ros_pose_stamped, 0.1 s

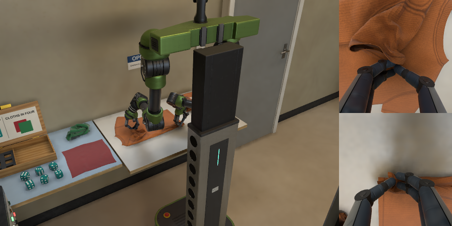R 381 -125 829, 1 1 -100, -17 99 1, 0, tips 0 -8 142, 12 9 144, -12 9 144. L 502 194 831, 0 0 -100, 26 96 0, 0, tips 0 5 142, 12 -7 144, -12 -6 144. Base. Camera -1080 842 1981, 73 -44 -52, -52 -85 -1
right_pose: {position: {x: 0.3811, y: -0.1246, z: 0.8289}, orientation: {x: -0.084, y: 0.996, z: 0.004, w: 0.005}}
right_gripper: {position: 0.0000}
right_thumb: {thumb_x: 0.0000, thumb_y: -0.0082, thumb_z: 0.1420}
right_index: {index_x: 0.0115, index_y: 0.0087, index_z: 0.1444}
right_middle: {middle_x: -0.0115, middle_y: 0.0086, middle_z: 0.1441}
left_pose: {position: {x: 0.5021, y: 0.1941, z: 0.8311}, orientation: {x: 0.133, y: 0.991, z: -0.002, w: 0.002}}
left_gripper: {position: 0.0000}
left_thumb: {thumb_x: 0.0000, thumb_y: 0.0051, thumb_z: 0.1416}
left_index: {index_x: 0.0115, index_y: -0.0074, index_z: 0.1444}
left_middle: {middle_x: -0.0115, middle_y: -0.0056, middle_z: 0.1441}
base: {forward: 0.0000, left: 0.0000, turn_left: 0.000}

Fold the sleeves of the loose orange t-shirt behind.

right_pose: {position: {x: 0.3858, y: -0.1284, z: 0.8334}, orientation: {x: -0.084, y: 0.996, z: 0.003, w: 0.004}}
right_gripper: {position: 0.0280}
right_thumb: {thumb_x: 0.0000, thumb_y: -0.0212, thumb_z: 0.1460}
right_index: {index_x: 0.0115, index_y: 0.0197, index_z: 0.1474}
right_middle: {middle_x: -0.0115, middle_y: 0.0206, middle_z: 0.1471}
left_pose: {position: {x: 0.5097, y: 0.1937, z: 0.8344}, orientation: {x: 0.133, y: 0.991, z: -0.002, w: 0.002}}
left_gripper: {position: 0.0227}
left_thumb: {thumb_x: 0.0000, thumb_y: 0.0191, thumb_z: 0.1456}
left_index: {index_x: 0.0115, index_y: -0.0174, index_z: 0.1464}
left_middle: {middle_x: -0.0115, middle_y: -0.0156, middle_z: 0.1461}
base: {forward: -0.0001, left: 0.0001, turn_left: 0.000}
